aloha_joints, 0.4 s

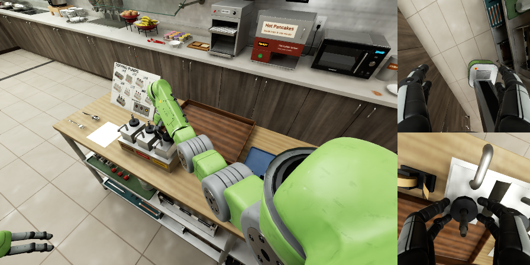R joints 6 50 11 45 128 137 77, 675 -263 170, -1 0 -100, 71 71 -1, 51, tips 18 -33 147, 18 34 147, -18 33 147, -18 -33 147. L joints 17 -19 88 48 68 -157 140, 470 318 189, 0 0 -100, 0 -100 0, 126, tips 18 74 147, 18 -74 147, -18 -74 147, -18 74 147. Torso joints 821. Base. Head -35 45. Camera 102 -47 790, 58 -41 -71, -57 -82 0
[0.301, -0.334, 1.529, 0.833, 1.180, -2.737, 2.449, 1.00, 0.018, 0.074, 0.147, 0.018, -0.074, 0.147, -0.018, -0.074, 0.147, -0.018, 0.074, 0.147, 0.109, 0.878, 0.192, 0.794, 2.241, 2.382, 1.348, 0.40, 0.018, -0.033, 0.147, 0.018, 0.034, 0.147, -0.018, 0.033, 0.147, -0.018, -0.033, 0.147, 0.821, 0.000, 0.000, 0.000, -0.611, 0.785]

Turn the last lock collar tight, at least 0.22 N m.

[0.301, -0.333, 1.528, 0.833, 1.180, -2.737, 2.449, 1.00, 0.018, 0.074, 0.147, 0.018, -0.074, 0.147, -0.018, -0.074, 0.147, -0.018, 0.074, 0.147, 0.109, 0.876, 0.191, 0.798, 2.244, 2.378, 1.354, 0.29, 0.018, -0.028, 0.147, 0.018, 0.028, 0.147, -0.018, 0.028, 0.147, -0.018, -0.027, 0.147, 0.821, 0.000, 0.000, 0.000, -0.611, 0.785]
